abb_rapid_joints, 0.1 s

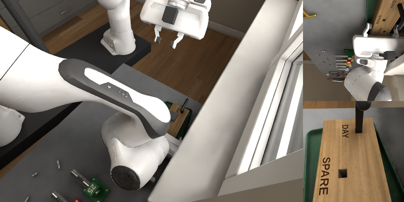R joints 25 39 5 101 70 46 57, 617 53 37, -11 76 -64, 99 12 -2, 80. L joints -32 -32 37 146 70 68 -108, 478 191 279, 17 -68 -72, 97 23 0, 36. Camera 725 -170 619, -34 42 -84, 76 65 1
T_ROB_R: MoveAbsJ [24.5,39.0,5.3,100.7,70.4,46.1,57.1], vmax, fine, tool0;
T_ROB_R: g_MoveTo 80.0;
T_ROB_L: MoveAbsJ [-31.6,-32.1,36.7,146.1,69.7,67.6,-107.7], vmax, fine, tool0;
T_ROB_L: g_MoveTo 36.5;

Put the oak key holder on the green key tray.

T_ROB_R: MoveAbsJ [22.6,38.5,7.4,101.6,76.3,46.5,56.3], vmax, fine, tool0;
